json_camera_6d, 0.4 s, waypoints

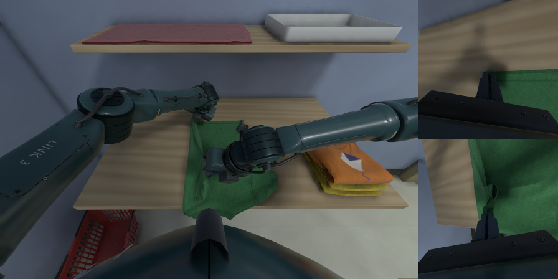R 4 93 465, -43 38 82, 90 22 37, 3. L -60 -100 719, -26 18 95, 89 42 16, 4. Base. Head 0 45. Camera 1259, 0 -71 -71
{"right": {"position": [0.004, 0.093, 0.465], "rotation": [0.038, -0.896, 0.442, 0.901, 0.222, 0.372], "gripper": 0.003}, "left": {"position": [-0.060, -0.100, 0.719], "rotation": [0.371, -0.887, 0.275, 0.891, 0.424, 0.164], "gripper": 0.004}, "base": [0.000, 0.000, 0.000], "head": [0.000, 0.786]}

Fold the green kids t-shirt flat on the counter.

{"right": {"position": [0.025, 0.112, 0.483], "rotation": [0.099, -0.859, 0.501, 0.869, 0.320, 0.377], "gripper": 0.000}, "left": {"position": [-0.053, -0.096, 0.724], "rotation": [0.405, -0.867, 0.290, 0.854, 0.472, 0.218], "gripper": 0.000}, "base": [0.000, 0.000, 0.000], "head": [0.000, 0.785]}
